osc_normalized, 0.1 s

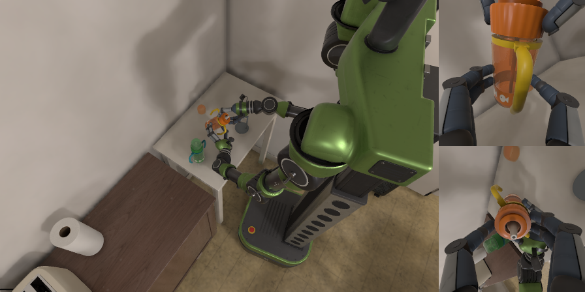R 457 -156 983, 65 13 -74, -68 -34 -65, 56, tips 0 -36 145, 12 37 146, -12 37 147. L 506 -139 914, 68 -67 30, -46 -71 -53, 55, tips 0 36 145, 12 -36 146, -12 -36 147. Camera 158 570 2048, 21 -46 -86, -92 -39 -2

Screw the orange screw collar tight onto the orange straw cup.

[-0.001, 0.004, 0.004, -0.200, -0.035, 0.212, -0.04, 0.000, -0.011, 0.000, 0.000, 0.000, 0.000, 0.000, 0.000, 0.000, 0.000, 0.000, 0.000, 0.000, 0.000, 0.000, 0.36, 0.000, 0.000, 0.000, 0.000, 0.000, 0.000, 0.000, 0.000, 0.000]
